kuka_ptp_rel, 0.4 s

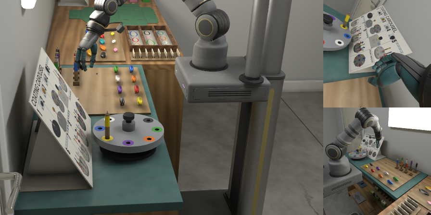R joints 43 42 69 103 -36 29 -10, 524 156 182, 1 1 -100, 70 71 1, 24, tips 13 21 105, 20 57 106, 6 57 105. Torso joints 583. Base. Camera 529 1759 785, -15 -89 -43, -99 14 5

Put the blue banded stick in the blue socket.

PTP_REL {A1 9.21, A2 -1.14, A3 -2.34, A4 0.29, A5 0.10, A6 -1.66, A7 1.47}
GRIP(24.0)
